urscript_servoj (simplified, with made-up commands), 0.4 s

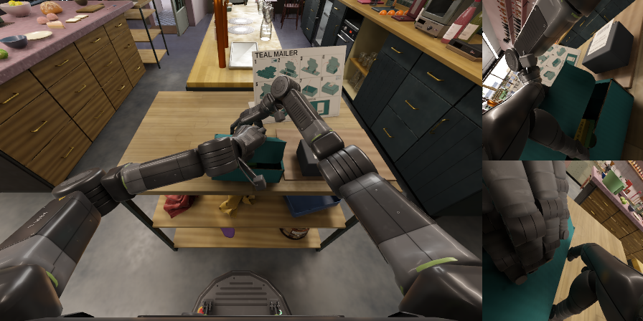R joints 67 4 -37 43 69 -83 -63, 602 -28 916, 1 1 -100, 8 100 1, 96, tips 16 -14 121, 24 103 125, 6 107 125, -10 40 66, -22 39 60. L joints 60 24 -71 117 17 -72 38, 477 -33 972, 44 -1 -90, -67 66 -34, 96, tips 26 12 123, 15 -112 121, 4 -107 125, -13 -106 122, -28 -104 102. Torso joints 314. Base. Head 0 49. Camera 81 2 1401, 64 0 -77, 0 -100 0
right: servoj([1.1678, 0.0718, -0.6417, 0.7468, 1.2038, -1.4441, -1.1065])
right: rq_move(0)
right: set_thumb([0.016, -0.014, 0.121])
right: set_index([0.024, 0.103, 0.125])
right: set_middle([0.006, 0.107, 0.125])
right: set_ring([-0.010, 0.040, 0.066])
right: set_little([-0.022, 0.039, 0.060])
left: servoj([1.0509, 0.4125, -1.2451, 2.0335, 0.2970, -1.2568, 0.6576])
left: rq_move(0)
left: set_thumb([0.026, 0.012, 0.123])
left: set_index([0.015, -0.112, 0.121])
left: set_middle([0.004, -0.107, 0.125])
left: set_ring([-0.013, -0.106, 0.122])
left: set_little([-0.028, -0.104, 0.102])
set_torso([0.314])
set_base([0.000, 0.000, 0.0000])
set_head([-0.0004, 0.8499])

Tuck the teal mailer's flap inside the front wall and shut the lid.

right: servoj([1.1664, 0.0675, -0.6488, 0.7425, 1.1992, -1.4462, -1.1064])
right: set_thumb([0.018, -0.011, 0.122])
right: set_index([0.025, 0.100, 0.126])
right: set_middle([0.006, 0.106, 0.125])
left: servoj([1.1338, 0.3509, -1.2987, 1.9486, 0.4374, -1.3408, 0.5201])
left: rq_move(4)
left: set_thumb([0.006, 0.007, 0.123])
left: set_index([0.024, -0.099, 0.126])
left: set_little([-0.028, -0.104, 0.103])
set_base([0.000, 0.000, -0.0002])
set_head([0.0024, 0.8485])
